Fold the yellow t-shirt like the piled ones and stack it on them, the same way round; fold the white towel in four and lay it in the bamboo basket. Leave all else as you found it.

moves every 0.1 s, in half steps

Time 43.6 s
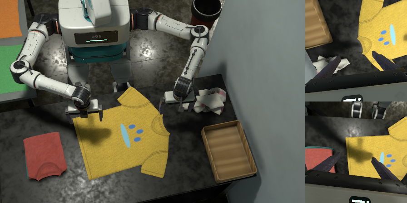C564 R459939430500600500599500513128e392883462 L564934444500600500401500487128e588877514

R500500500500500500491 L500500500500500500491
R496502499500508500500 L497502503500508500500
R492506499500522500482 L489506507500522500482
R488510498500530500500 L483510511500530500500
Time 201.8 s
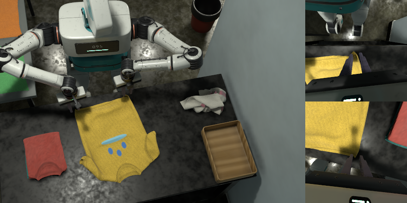C564 R441961454500600500407500463026e373862463 L506962479500600500593500537026e579880486

R500500500500500500503 L501498498500500500503
R506490502 L505488487
R512482502500500500504 L510476472498500499504
R518478503 L515472459496500499500
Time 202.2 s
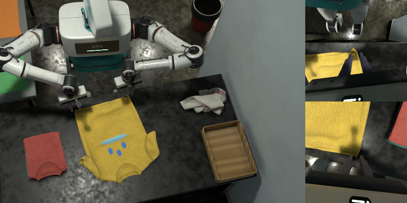C564 R443959454500600499407500463030e374862464 L507958475500600499593500537030e580879487

R524478505500498500504 L516474451496500499503
R530482507 L517476442496500499500
R535486509 L517476438496498499500
R540488508 L519480432496498499500e496490500
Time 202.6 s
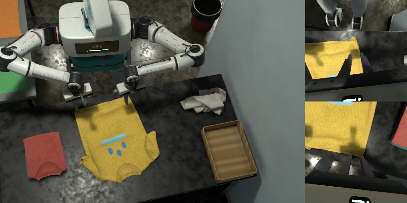C564 R450955456500600499407500463033e380859463 L511953462501600496592500538033e581878489

R541490509502498501504 L520484429496500499504
R544494508 L520486424494500498500
R546496509 L520490422
R545496510 L521492420496500499500
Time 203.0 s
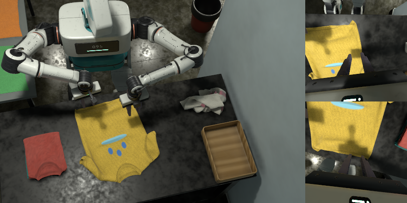C564 R460954458499600500408499462037e389858460 L516950445502600494592500538037e579878487

R547498511499500497505e544492495 L521494416494500498505e481500482
R549502512e549494495 L521498414494498498500e478498479
R550504510501498498500e549498495 L521500416494498498500
R550506510e549504495 L521504416
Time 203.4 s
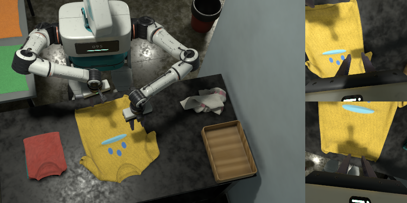C564 R471954460500600500408500461042e400857459 L520950426504600492592500539042e575878482

R548508509500500500504 L521508416494500498504
R546510509500500500500 L520510418
R546512509 L519512420494500498500
R541514509 L518516423494498498500
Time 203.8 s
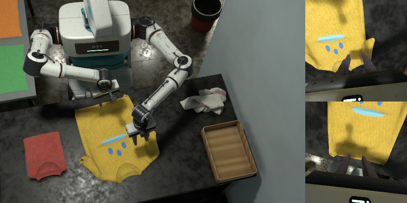C564 R481957462500600500408500461046e411858458 L525952408505599489592500539046e568882476

R540516508500498500500 L516520427494498498500e463512473
R538518508 L515522431494500498500
R534520506 L513526437494500498500
R530520505 L512532445
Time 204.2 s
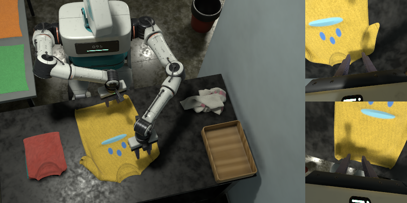C564 R489961464499600500408499460046e420861457 L528958394506599487592500540046e559886470

R526520503 L509534452
R522520504 L507536464
R516520502 L503536475
R510512502 L502522488
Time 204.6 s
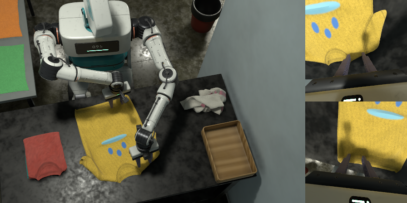C564 R493965464499600500408500460046e426864457 L529965387506599487592500540046e552892466

L500506496
hold
L500500500
L500502500
R500506500 L500508500
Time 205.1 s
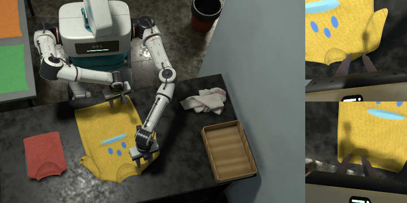C564 R493965464500600500408500460046e427864457 L529965387506599486592500540046e552893466

R500512500 L499516502
R500512500 L501520503
R500506500 L501518503
R500502500 L500512500
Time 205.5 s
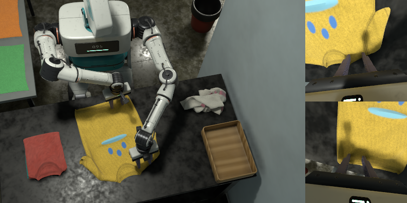C564 R493967464500600500408500460046e427865457 L529969387506599486592500540046e552895466

R500502500 L500506500
hold
R500504500
L500506500
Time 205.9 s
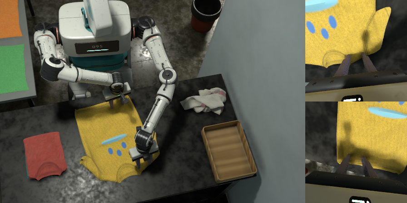C564 R493967465500600500408500460046e427866457 L529969387506599486592500540046e553895466

hold
R501502498
R501504498
L500508500
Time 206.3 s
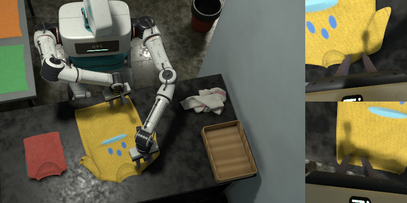C564 R493968464500600500408500460046e427866456 L529969387506599486592500540046e552895466

R500502500500500500493 L500508500500500500493
R500504500
hold
R500502500500500500504 L500506500500500500504
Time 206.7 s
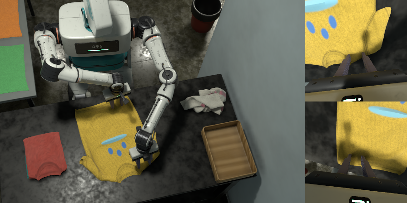C564 R493969465500600500408500460039e428866456 L529969387506599486592500540041e553895466

R501502498
R501504498
R500504500500500500496 L500508500500500500495
hold
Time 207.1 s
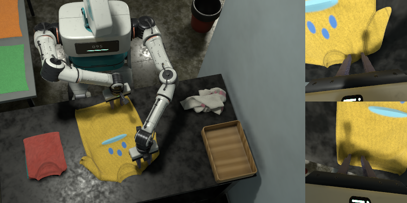C564 R493969465500600500408500460040e428866456 L529969387506599485592500540040e553895466

R500504500500500500494
hold
hold
R498504499
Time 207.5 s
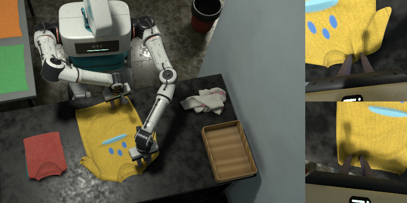C564 R493969465500600500408500460034e428866456 L529969387506599485592500540034e553895466

R498506499500500500495 L500506500502500501494
hold
R500504500502500501494 L500508500500500500495
hold
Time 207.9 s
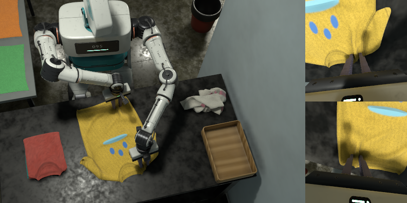C564 R493969464500600500408500460023e428866456 L529969387506599486592500540024e553895466

R500506500500500500495 L500508500500500500494
hold
R498504499502500501494 L500508500500500500495
hold
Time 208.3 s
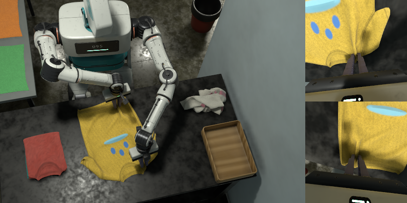C564 R493969465500600500408500460013e427866456 L529969387506599485592500540014e553895466

R498506499500500500493 L500508500502500501493
R500506500500500500493 L500508500502500501493
R500506500
hold
L499510502
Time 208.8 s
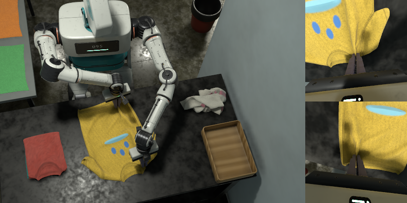C564 R493969464501600500408500460004e427866456 L529969387506599486592500540005e552895466

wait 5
L500508500
hold
hold
hold
hold
L499510502
hold
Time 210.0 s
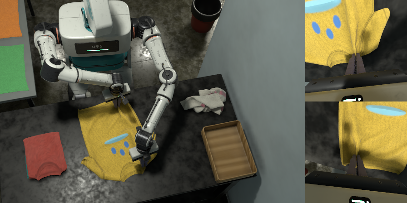C564 R493969464500600500408500460004e427866456 L529969387506599485592500540005e553895466

hold
R500508500 L500508500
hold
R498506499
hold
R500506500
hold
hold
hold
hold
R500508500
hold
hold
R500506500
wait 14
R500508500
hold
R500506500
hold
hold
hold
hold
hold
hold
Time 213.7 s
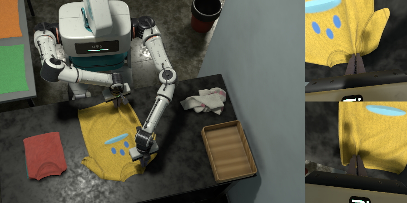C564 R493969464500600500408500460004e427866456 L529969387506599486592500540005e552895466

R497494501500496500500 L500494500500498500500
R496480500501494503500 L500480500502494501500
R496470500501496503500 L500468500
R496464500500496500500 L500464500502498501500
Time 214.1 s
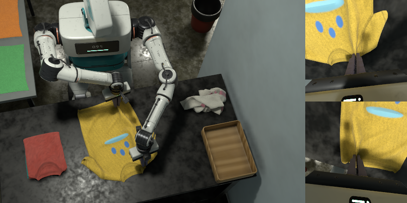C564 R493966465499600500409500458004e426865457 L529967387506599487591500542005e552894466

R494462500 L502462501502498501500
R494460500500498500500 L500460500
R493458497500496500500 L502458501502496501500
R490456498500496500500 L501456503
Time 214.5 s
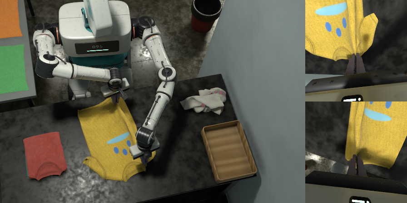C564 R491956464500600500411500455004e422861458 L530957387506599488590500544005e551890466

R486456497500496500500 L501456503502494501500
R486452497500494500500 L502452505502492501500
R484452496502492501500 L504452506503492499500e492472505
R482450496500492500500 L506450507503492499500e492470505
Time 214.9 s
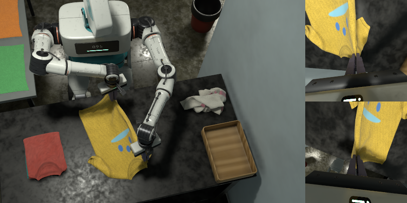C564 R488946464500600500413500451004e416857459 L530946388506599489587500549005e549885466

R481448495500490500500 L507448511502490501500e496472505
R481446495499488502500 L507446511502490501500
R479446492499488502500 L508446512502488501500
R479446492500488500500 L508444514502488501500
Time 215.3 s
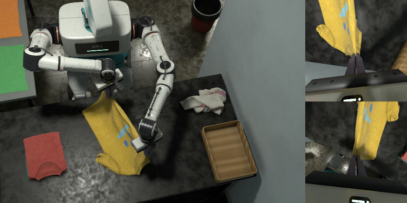C564 R484934462500600500417500444004e410853461 L532934390506599491583500555005e548879467

R479442494502488501500 L512442515502488501500
R477442494502488501500 L510442519502486501500
R477440494500486500500 L511440521503484503500
R475438493500484500500 L512438524503484503500
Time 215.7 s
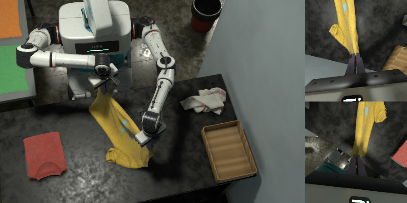C564 R479921461500600500423500436004e403851463 L534921394506600493577500564005e548873469

R475440493499482502500 L513440528502484501500
R472440494499482502500e480484514 L513440533502482501500
R472442494500480500500e478486513 L514442537503480503500
R473444492500478500500 L514444542503478503500
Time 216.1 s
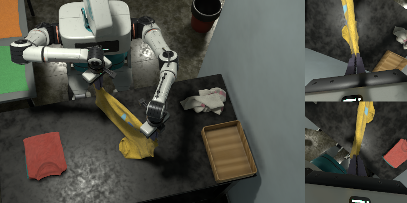C564 R473907459500600500433500426004e398848465 L537907401505600495567500574005e550867473

R471448491499478502500 L513448545503478503500e521466525
R470448495499476502500 L515448552505476504500
R467448498500474500500 L512446564504474506500
R466450500500472500500 L510448576505470508500e547460552
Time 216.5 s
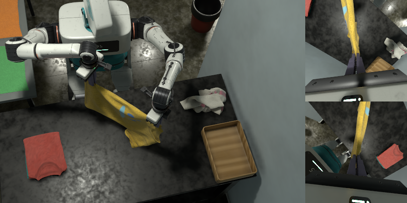C564 R466895458500600500448500414004e394847467 L540896413502600498552500585005e557860480

R467454503501470503500e481488516 L508454586505468508500e549450569
R468460505501470503500e482480525 L506460592505470510500e548452578
R471470509500470500500e479482527 L504470591505470510500e550466578
R475480510500472500500e479486522 L502480592505472510500e552482573
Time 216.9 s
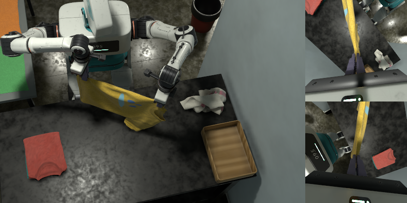C564 R459887459500600500469500405004e389844472 L542887433495600501531501595005e568851496

R479488511502472501500e483496511 L498488591507472509500e550496566
R481494512504474500500e485504501 L496494590508472507500e546502560
R482496515506476500500e483502504 L492496591510474508500e542506558
R484496520508476501500e488496510 L489496592510476508500e537508556
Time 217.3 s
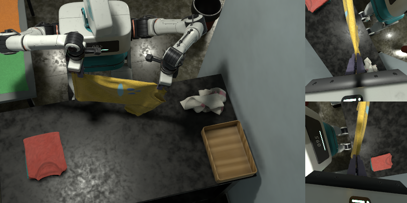C564 R454885462500600503489503401004e385844473 L541885453489599504510497599005e579851511

R488496521511478500500e490500505 L491496588512478507500e534514547
R488498521511480500500e493506497 L490498584512480507500
R490500522511482500500 L489500575512482507500
R492500527510484502500 L491500571513486505500
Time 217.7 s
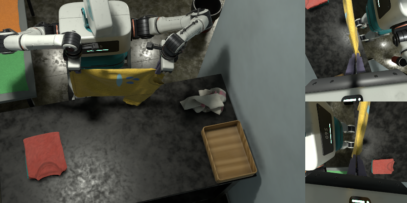C564 R452884467499599510505510401004e384845473 L539884472483598509495490599005e586854521

R494502528512488502500 L491502565513488505500
R494504528515490501500 L490504560513488505500e515510529
R495506526515490501500 L490504556515490506500e510506529
R493506525514490503500 L489504553515490506500e509506527
